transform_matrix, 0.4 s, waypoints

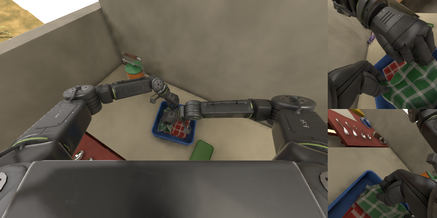R 352 -24 911, 0 1 -100, 26 97 1, 1, tips 13 34 103, 20 47 105, 5 47 104, -8 36 47, -18 35 42. L 453 -51 911, -1 -1 -100, 25 97 -1, 0, tips 11 -30 105, 18 -41 105, 6 -42 105, -8 -36 47, -18 -35 43. Base. Head 0 60. Camera 121 -1 1477, 50 0 -87, 0 -100 0
right matrix: -0.967 0.256 0.005 0.352 0.256 0.967 0.009 -0.024 -0.002 0.010 -1.000 0.911; gripper: 0.001; thumb: 0.013 0.034 0.103; index: 0.020 0.047 0.105; middle: 0.005 0.047 0.104; ring: -0.008 0.036 0.047; little: -0.018 0.035 0.042
left matrix: -0.968 0.251 -0.010 0.453 0.251 0.968 -0.007 -0.051 0.008 -0.009 -1.000 0.911; gripper: 0.000; thumb: 0.011 -0.030 0.105; index: 0.018 -0.041 0.105; middle: 0.006 -0.042 0.105; ring: -0.008 -0.036 0.047; little: -0.018 -0.035 0.043
base: 0.000 0.000 0.000
head: 0.000 1.046

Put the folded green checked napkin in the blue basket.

right matrix: -0.967 0.256 0.004 0.341 0.256 0.967 0.007 -0.069 -0.002 0.008 -1.000 0.871; gripper: 0.000; thumb: 0.015 0.047 0.098; index: 0.018 0.041 0.102; middle: 0.005 0.041 0.101; little: -0.018 0.034 0.043
left matrix: -0.968 0.251 -0.007 0.442 0.251 0.968 -0.008 -0.095 0.005 -0.010 -1.000 0.872; thumb: 0.015 -0.052 0.096; index: 0.017 -0.031 0.101; middle: 0.004 -0.033 0.101; ring: -0.008 -0.035 0.047
base: 0.000 0.000 -0.001
head: 0.002 1.046
